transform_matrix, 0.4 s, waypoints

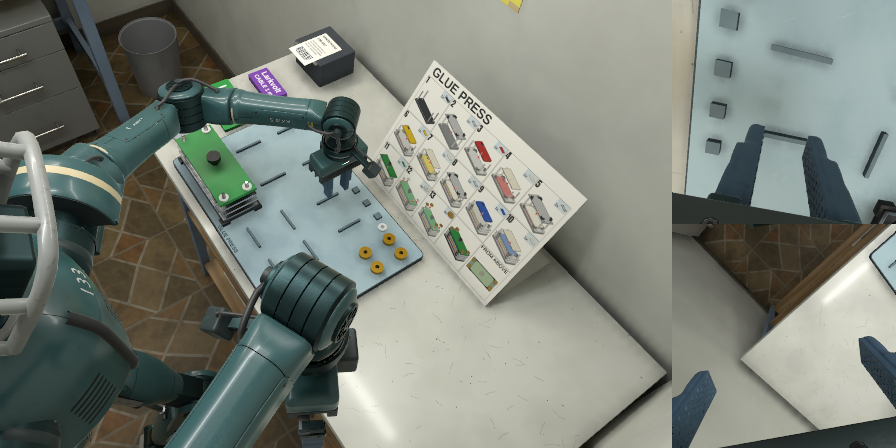R 404 -102 437, 0 0 -100, 0 100 0, 110. L 488 426 86, -1 0 -100, -87 -50 1, 31. Base. Camera 393 -297 1054, 7 54 -84, 100 -8 4
right matrix: -1.000 0.001 0.001 0.404 0.001 1.000 0.000 -0.102 -0.001 0.000 -1.000 0.437; gripper: 0.110
left matrix: 0.495 -0.869 -0.006 0.488 -0.869 -0.495 -0.003 0.426 0.000 0.007 -1.000 0.086; gripper: 0.031
base: 0.000 0.000 0.000

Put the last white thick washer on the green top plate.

right matrix: -1.000 0.001 0.000 0.404 0.001 1.000 0.001 -0.102 0.000 0.001 -1.000 0.437
left matrix: 0.494 -0.869 -0.001 0.586 -0.869 -0.494 -0.001 0.365 0.000 0.001 -1.000 0.062
